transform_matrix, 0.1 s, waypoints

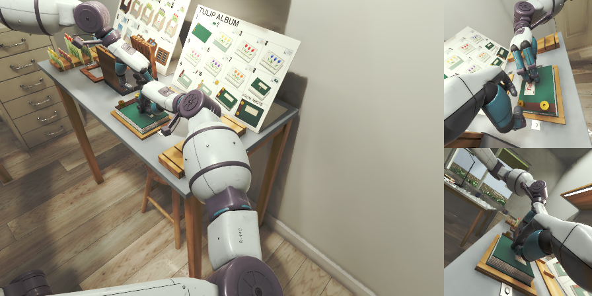R 653 240 44, -8 58 -81, -11 81 58, 0, tips 23 62 150, 35 69 156, 9 67 156. L 671 336 56, 1 0 -100, -63 78 -1, 15, tips 24 -33 133, 25 -83 135, 9 -54 92. Base. Camera 369 -446 578, 48 54 -69, 78 -62 6
right matrix: -0.991 -0.112 -0.079 0.653 -0.137 0.806 0.576 0.240 0.000 0.581 -0.814 0.044; gripper: 0.000; thumb: 0.023 0.062 0.150; index: 0.035 0.069 0.156; middle: 0.009 0.067 0.156
left matrix: -0.776 -0.631 0.007 0.671 -0.631 0.776 -0.002 0.336 -0.005 -0.006 -1.000 0.056; gripper: 0.015; thumb: 0.024 -0.033 0.133; index: 0.025 -0.083 0.135; middle: 0.009 -0.054 0.092
base: 0.000 0.000 0.000

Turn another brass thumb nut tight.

right matrix: -0.991 -0.109 -0.079 0.652 -0.135 0.812 0.568 0.241 0.002 0.574 -0.819 0.037; thumb: 0.022 0.058 0.151; index: 0.033 0.062 0.154; middle: 0.009 0.062 0.153
left matrix: -0.693 -0.721 0.000 0.670 -0.721 0.693 -0.005 0.337 0.004 -0.004 -1.000 0.060; gripper: 0.016; thumb: 0.025 -0.032 0.133; index: 0.025 -0.084 0.135; middle: 0.009 -0.054 0.093
base: 0.000 0.000 0.001
